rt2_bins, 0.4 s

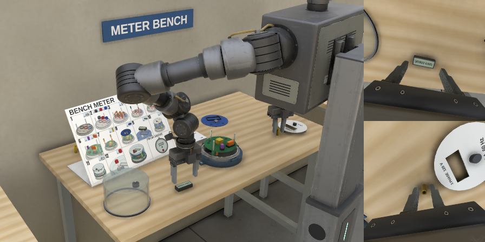R 309 -342 28, 0 0 -100, -49 -87 0, 29. L 335 271 52, 0 1 -100, -25 -97 -1, 80. Base. Camera -520 1221 893, 61 -66 -43, -73 -68 1

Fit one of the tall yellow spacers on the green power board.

0 128 128 128 128 128 128 255 128 128 128 128 128 128 70 128 128 128
